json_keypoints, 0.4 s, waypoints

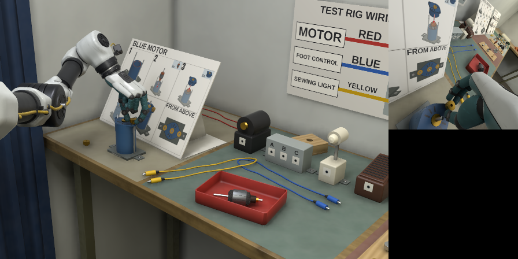R 626 -325 979, 0 1 -100, -25 -97 -1, 16, tips 14 31 125, 24 61 125, 6 62 125, -10 41 57, -22 41 51. Base. Camera -664 -590 1477, 92 7 -38, 8 -100 2
{"arm": {"points": [625.6, -325.6, 1099.4, 630.2, -307.5, 979.5, 621.3, -342.4, 979.3], "thumb": [13.7, 30.5, 124.7], "index": [24.0, 61.1, 125.4], "middle": [5.9, 61.9, 125.4], "ring": [-9.6, 41.1, 56.8], "little": [-22.2, 40.9, 51.2]}, "base": [0.0, 0.0, 0.000]}

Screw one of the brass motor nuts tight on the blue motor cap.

{"arm": {"points": [625.7, -325.1, 1099.1, 617.3, -305.7, 979.2, 633.0, -344.6, 979.1], "thumb": [14.7, 28.5, 124.7], "index": [24.1, 64.7, 125.6], "middle": [5.9, 64.1, 125.5], "ring": [-9.6, 39.9, 61.0], "little": [-21.2, 39.8, 54.2]}, "base": [0.1, -0.2, 0.000]}
